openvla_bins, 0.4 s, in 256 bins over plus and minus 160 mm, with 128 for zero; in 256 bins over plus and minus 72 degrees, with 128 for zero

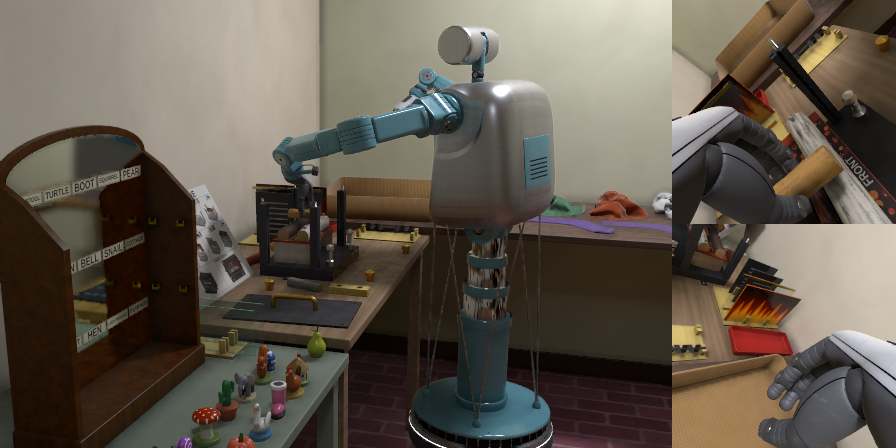R 258 -355 2922, 0 98 22, -93 8 -35, 18, tips 15 30 124, 24 63 125, 6 63 125. L -98 -38 2336, 0 98 22, -27 21 -94, 20, tips 15 -29 124, 24 -64 126, 7 -65 125. Base. Camera 644, 0 -98 -22

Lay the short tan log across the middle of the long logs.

128 128 128 128 128 128 47 128 128 128 128 128 128 128 128 128 128 136 130 128 128 128 15 128 128 128 128 128 128 128 128 128 128 128 128
